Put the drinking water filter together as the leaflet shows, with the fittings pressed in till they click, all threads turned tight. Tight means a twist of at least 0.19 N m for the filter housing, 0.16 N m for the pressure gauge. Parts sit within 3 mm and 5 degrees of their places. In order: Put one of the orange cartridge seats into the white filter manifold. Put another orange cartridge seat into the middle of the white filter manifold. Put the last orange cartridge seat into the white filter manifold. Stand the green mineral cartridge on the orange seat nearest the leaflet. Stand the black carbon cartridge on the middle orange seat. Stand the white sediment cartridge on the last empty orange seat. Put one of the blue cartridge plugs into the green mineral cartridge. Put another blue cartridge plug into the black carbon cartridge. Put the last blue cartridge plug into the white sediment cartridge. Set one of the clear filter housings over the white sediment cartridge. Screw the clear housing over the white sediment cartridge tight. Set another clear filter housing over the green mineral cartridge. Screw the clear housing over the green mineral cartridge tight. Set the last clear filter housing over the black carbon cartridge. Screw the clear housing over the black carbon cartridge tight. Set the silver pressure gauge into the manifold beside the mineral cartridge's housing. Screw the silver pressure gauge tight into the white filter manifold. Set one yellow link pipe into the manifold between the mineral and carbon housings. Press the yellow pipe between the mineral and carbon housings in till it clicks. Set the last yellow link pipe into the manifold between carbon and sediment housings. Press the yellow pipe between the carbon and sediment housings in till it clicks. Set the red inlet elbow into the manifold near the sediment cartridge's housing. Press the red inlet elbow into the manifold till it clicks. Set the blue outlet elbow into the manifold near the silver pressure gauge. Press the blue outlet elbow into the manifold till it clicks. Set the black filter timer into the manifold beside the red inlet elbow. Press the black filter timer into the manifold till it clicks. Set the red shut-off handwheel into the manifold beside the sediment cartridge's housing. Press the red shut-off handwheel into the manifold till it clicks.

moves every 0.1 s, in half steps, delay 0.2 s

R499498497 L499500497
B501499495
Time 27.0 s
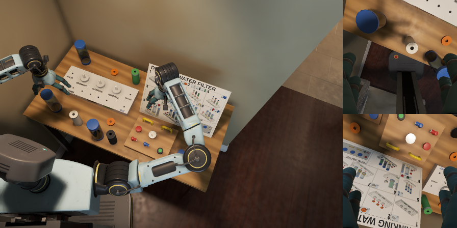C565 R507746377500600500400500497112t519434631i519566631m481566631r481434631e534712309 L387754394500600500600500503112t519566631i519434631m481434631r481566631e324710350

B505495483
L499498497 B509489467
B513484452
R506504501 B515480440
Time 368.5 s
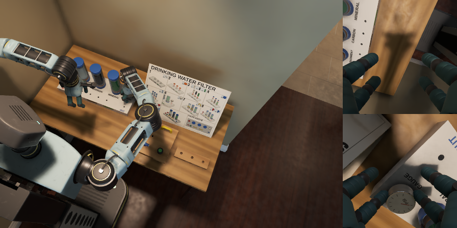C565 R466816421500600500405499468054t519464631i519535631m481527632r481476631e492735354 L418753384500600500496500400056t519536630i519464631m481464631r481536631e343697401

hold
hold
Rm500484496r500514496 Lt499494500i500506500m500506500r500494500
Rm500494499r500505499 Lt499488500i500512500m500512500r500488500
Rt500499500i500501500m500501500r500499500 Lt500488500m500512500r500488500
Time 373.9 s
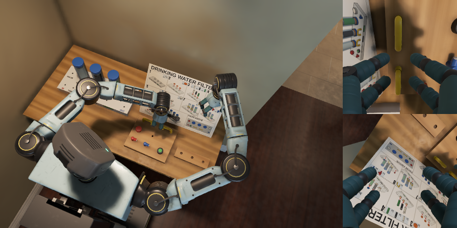C565 R564754374500600500405500468060t519462631i519538631m481538631r481462631e569710298 L509803378500600500461500408026t519521631i519479631m481479631r481521631e436728375

hold
hold
hold
hold
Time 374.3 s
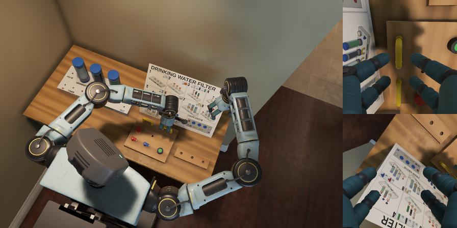C565 R569754372500600500405500469060t519462631i519538631m481538631r481462631e572710297 L514803376500600500461500408026t519521631i519479631m481479631r481521631e439728374

hold
hold
hold
hold
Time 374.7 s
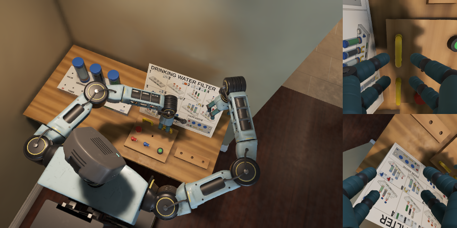C565 R569753372500600500405500469060t519462631i519538631m481538631r481462631e572710296 L514803376500600500461500408026t519521631i519479631m481479631r481521631e440728374

L496512500
L498526499
L500544500
L500554500
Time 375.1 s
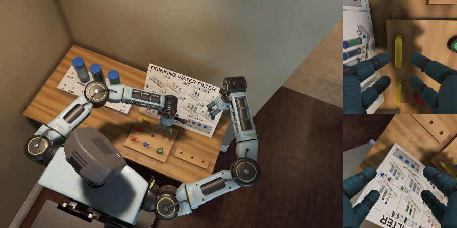C565 R569753372500600500405500469060t519462631i519538631m481538631r481462631e572710296 L514804376500600500461500408026t519521631i519479631m481479631r481521631e440729373

L498554499501502498500
L497546501
L496530500
hold
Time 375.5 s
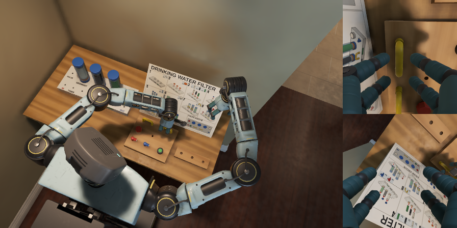C565 R569753372500600500405500469060t519462631i519538631m481538631r481462631e572710296 L514813376500600500461500408026t519521631i519479631m481479631r481521631e441734372

hold
hold
hold
Lt500495500i500505500m500505500r500495500
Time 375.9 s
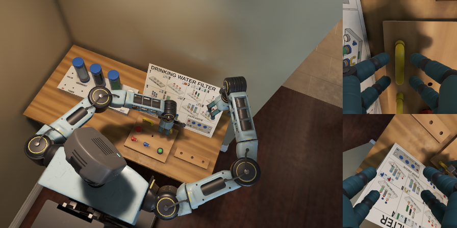C565 R569753372500600500405500469060t519462631i519538631m481538631r481462631e572710296 L514815376500600500461500408026t519521631i519479631m481479631r481521631e441735372

hold
Lt500495500i500505500m500505500
Lt500495500i500505500m500505500r500495500
Lt500495500i500505500m500505500r500495500
Lt500495500i500505500m500505500r500495500
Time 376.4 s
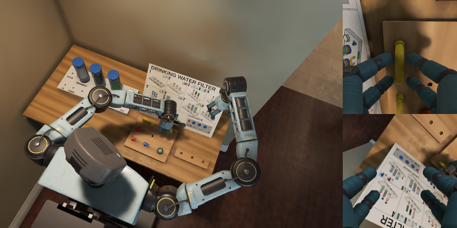C565 R569753372500600500405500469060t519462631i519538631m481538631r481462631e572710296 L514815376500600500461500408016t519516631i519484631m481484631r481517631e441735372

Lt500495500i500505500m500505500r500495500
Lt500499500i500501500m500501500r500499500
Lt500494497i500510496m500510496r500491496
L498496499t500488494i500519490m500518491r500482491
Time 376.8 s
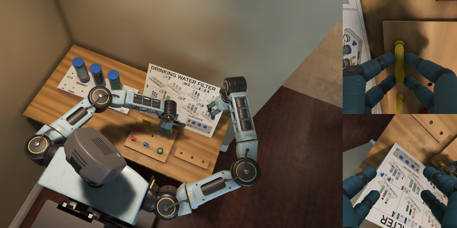C565 R569753372500600500405500469060t519462631i519538631m481538631r481462631e572710296 L514815376500600500461500408009t519512632i519487632m481487632r481513632e441735372

L498480499t500484492i500525487m500524487r500477488
L499458497
L496426498i500523488m500522488
L496400498500498500500t500486493
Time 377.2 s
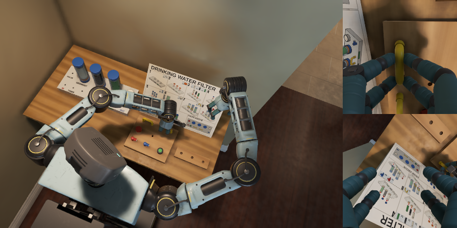C565 R569754372500600500405500469060t519462631i519538631m481538631r481462631e572710296 L514814376500600500461500408006t519510631i519488631m481489631r481511630e441734372

L496378498
L496366500
L482364505
L461376516
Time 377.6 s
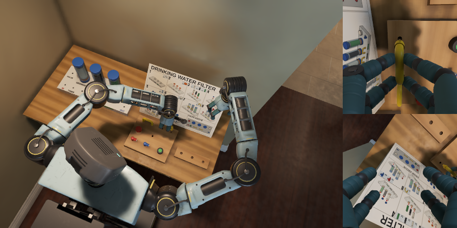C565 R569753372500600500405500469060t519462631i519538631m481538631r481462631e572710296 L514795376501600500461500408006t519510630i519488631m481489631r481511630e439724374

L427410532
L397450547
L375480557
L367494562499498502500e380486536
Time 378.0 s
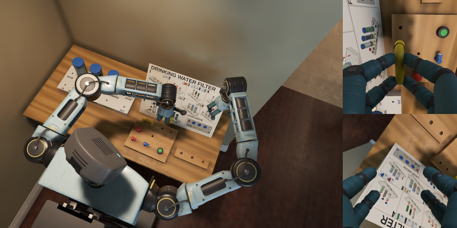C565 R569753372500600500405500469060t519462631i519538631m481538631r481462631e572710296 L508780379501600500461501408006t519510630i519488631m481489631r481511630e428716379

L365498562e378488526
L365500562499498502500
L363502561499498502500
L362502563
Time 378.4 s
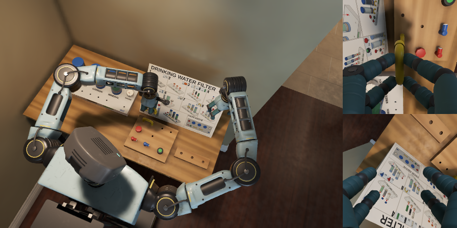C565 R569753372500600500405500469060t519462631i519538631m481538631r481462631e572710296 L485778391501600500462501407006t519510630i519488631m481489631r481511630e408713384

L362502563499498502500
L362502563
L363502561499498502500e396506479
L363502561
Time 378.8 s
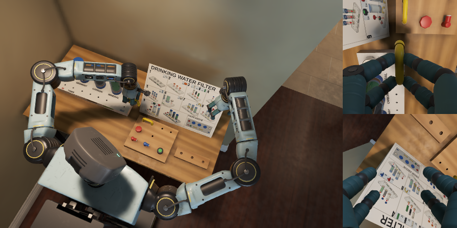C565 R569753372500600500405500469060t519462631i519538631m481538631r481462631e572710296 L463778401501600500463501407006t519510630i519488631m481489631r481511630e388715384

L365502562499498502500
L365506562
L370520559
L383540554
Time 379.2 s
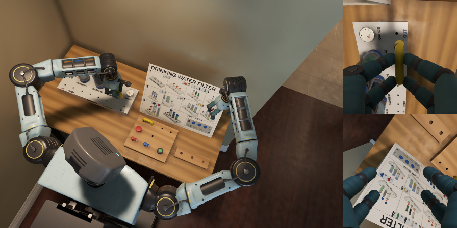C565 R569753372500600500405500469060t519462631i519538631m481538631r481462631e572710296 L445778410501600500464500407006t519510630i519488631m481489631r481511630e372716379

L417574536
L452602521501498503500e486532496
L480604507e504530506
L494586499e511522509
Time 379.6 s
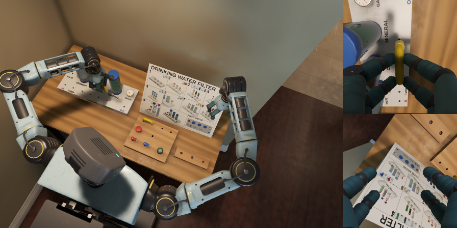C565 R568753372500600500405500469060t519462631i519538631m481538631r481462631e572710296 L428785419501600499464500407006t519510630i519488631m481489631r481511630e364721376

L499554497
hold
hold
hold
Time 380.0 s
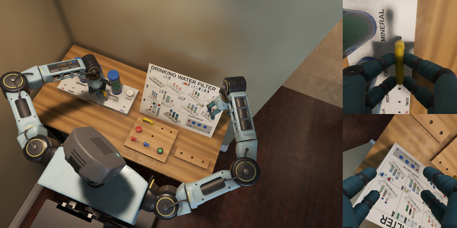C565 R569753372500600500405500469060t519462631i519538631m481538631r481462631e572710296 L426799419500600500465500406006t519510630i519488631m481489631r481511630e366724377

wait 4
Li500524487
hold
hold
L499516497502502501500
L499534497504502502500
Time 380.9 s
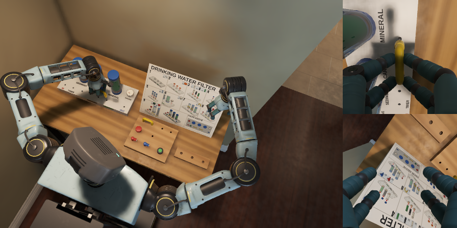C565 R569753372500600500405500469060t519462631i519538631m481538631r481462631e572710296 L426799419500600500465500406006t519510630i519488631m481489631r481511630e366724377

L496546498
L496546498504502502500
L498538499
L499528497
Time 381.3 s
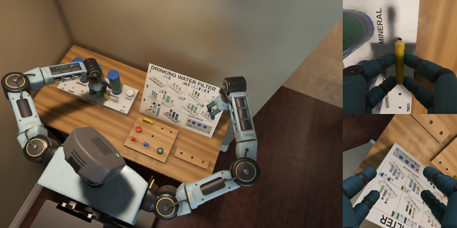C565 R569753372500600500405500469060t519462631i519538631m481538631r481462631e572710296 L426806419499600501464501407006t519510630i519488631m481489631r481511630e366726377

L499516497
L499508497
hold
hold
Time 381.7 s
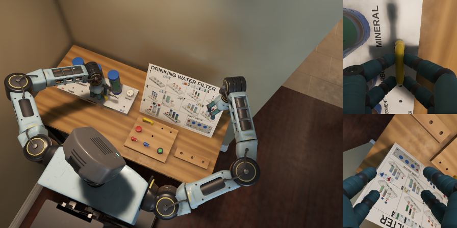C565 R569753372500600500405500469060t519462631i519538631m481538631r481462631e572710296 L426809419499600502463501407006t519510630i519488631m481489631r481511630e367728378

hold
L501508498
L501516498
hold
L499508497
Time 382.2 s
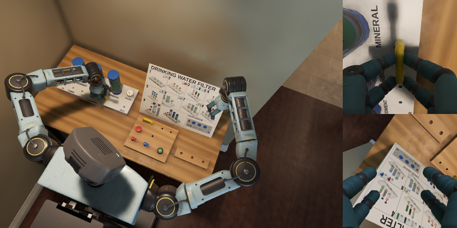C565 R569753372500600500405500469060t519462631i519538631m481538631r481462631e572710296 L426811419499600502463502407006t519510630i519488631m481489630r481511630e367728378

hold
hold
hold
Lt500493497i500513494m500512495r500489495
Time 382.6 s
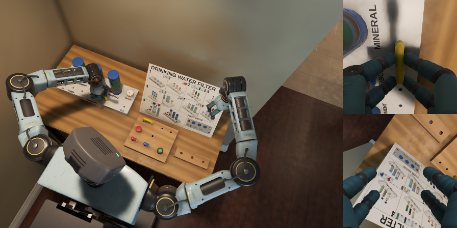C565 R569753372500600500405500469060t519462631i519538631m481538631r481462631e572710296 L426812419499600502463502407006t519510630i519488631m481489630r481511630e367728378

Lt500501500i500501500m500501500r500501500
Lt500502500i500498500m500498500r500502500
Lt500504500i500496500m500496500r500504500
L501490498t500507500i500493500m500492500r500506500
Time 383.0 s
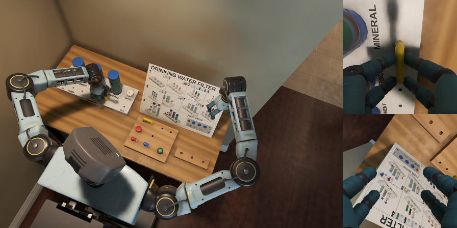C565 R569753372500600500405500469060t519462631i519538631m481538631r481462631e572710296 L426812419499600502463502407010t519513631i519487631m481488631r481513631e367728378

L501482498t500507500i500493500m500492500r500507500
L501474498496500498500i500496500m500495500r500505500
L501472498495500496500r500502500
hold
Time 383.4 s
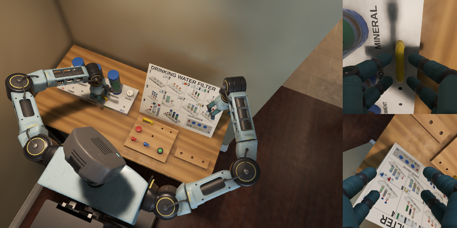C565 R569753372500600500405500469060t519462631i519538631m481538631r481462631e572710296 L426809419499600501463501407024t519520631i519480631m481480631r481520631e367728378

L498488499
hold
hold
hold
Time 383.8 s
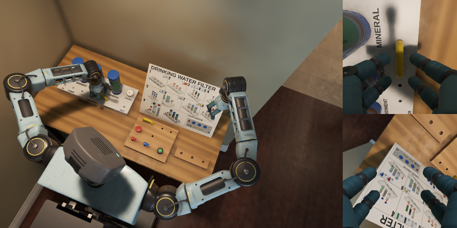C565 R569753372500600500405500469060t519462631i519538631m481538631r481462631e572710296 L426807419501600500463500407024t519520631i519480631m481480631r481520631e366727377

Lt500493500i500507500m500507500r500493500
Lt500488500i500512500m500511500r500489500
Lm500511500r500489500
Li500507500
hold
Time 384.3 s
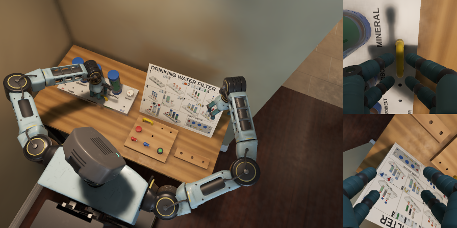C565 R569753372500600500405500469060t519462631i519538631m481538631r481462631e572710296 L426807419501600500463500407005t519511631i519489631m481488631r481512631e366727377

hold
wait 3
L499506497
L499512497
L499518497
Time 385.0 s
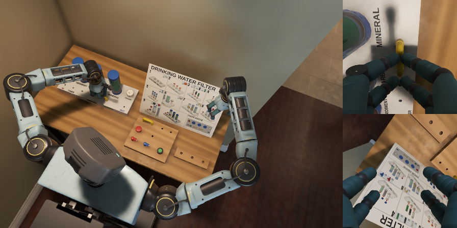C565 R569753372500600500405500469060t519462631i519538631m481538631r481462631e572710296 L426808419501600500463500407000t519508631i519492631m481492631r481508631e366727377

L499522497
L499522497
L499524497
Lt500499501
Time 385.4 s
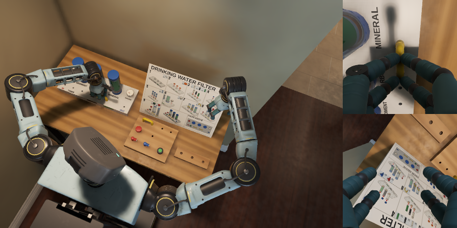C565 R569753372500600500405500469060t519462631i519538631m481538631r481462631e572710296 L426810419501600501463501407000t519508631i519492631m481492631r481508631e367728378

Li500499501m500500501r500501501
L498510499r500501502
L498498499t499499501i500498501m500500501
L499488497i500498502r500501503
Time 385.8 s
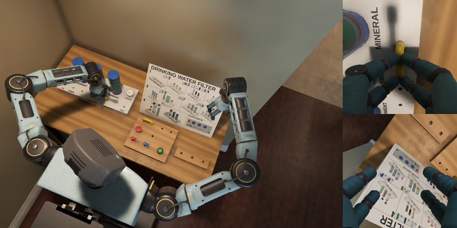C565 R569753372500600500405500469060t519462631i519538631m481538631r481462631e572710297 L426810419501600501463501407000t519508632i519492631m481492631r481508631e367729378

L499480497
L499480497t500500498i500501500m500501499r500500499
Lr500500497
Lt501501499r500499498
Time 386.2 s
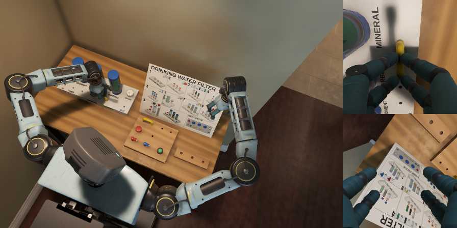C565 R569754373500600500405500469060t519462631i519538631m481538631r481462631e572710296 L426808419501600500463500407001t518507632i519490632m481492632r481509633e366728377

Li500501499r500500499
hold
hold
L499480497t500512500i500488500m500487500r500512500
L499456497e500482500
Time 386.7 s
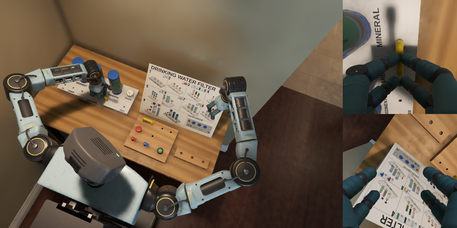C565 R569753372500600500405500469060t519462631i519538631m481538631r481462631e572710296 L426807419501600500463500407000t519508631i519492631m481492631r481508631e366728377

L499420497e495470496
L499392497m500495500e492460492
L502370496
L509364495
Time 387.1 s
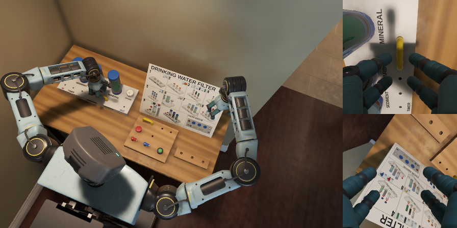C565 R569753372500600500405500469060t519462631i519538631m481538631r481462631e572710296 L426794419501600500463501407023t519520631i519481631m481480631r481520631e365724376

L537386479
L570416463
L599450447499502502500
L617476439
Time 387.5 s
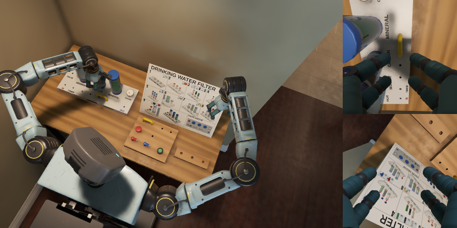C565 R568753372500600500405500469060t519462631i519538631m481538631r481462631e572710296 L431778417501600500463501407024t519520631i519480631m481480631r481520631e366718376

L626490434e586476533
L627498433
L627498433
L627500433499502497500
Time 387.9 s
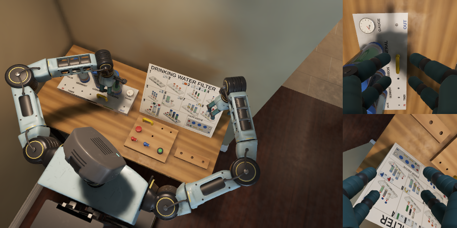C565 R569753372500600500405500469060t519462631i519538631m481538631r481462631e572710296 L453775406499600500463500407024t519520631i519480631m481480631r481520631e379714381

L627500433
L627500433
L628504431
L622514435e619502497
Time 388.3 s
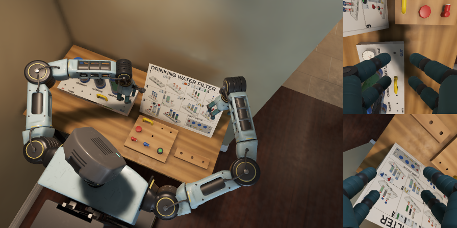C565 R569753372500600500405500469060t519462631i519538631m481538631r481462631e572710296 L471775397500600500462500408024t519520631i519480631m481480631r481520631e396713384

L596548448501502498500
L565586465
L535618480
L512628492
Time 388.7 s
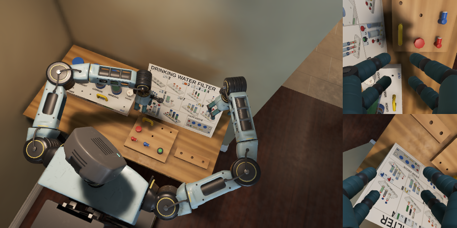C565 R569754372500600500405500469060t519462631i519538631m481538631r481462631e572710296 L489783387499600500461500408024t519520631i519480631m481480631r481520631e413714384

L501614498
L496590498
L496554498
hold
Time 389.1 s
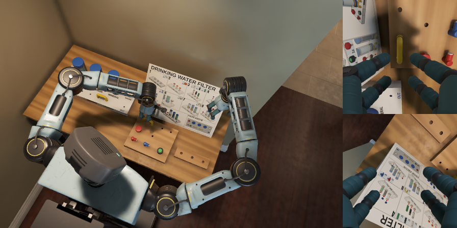C565 R569753372500600500405500469060t519462631i519538631m481538631r481462631e572710296 L490801386500600500461500408024t519520631i519480631m481480631r481520631e417723384

hold
hold
hold
hold
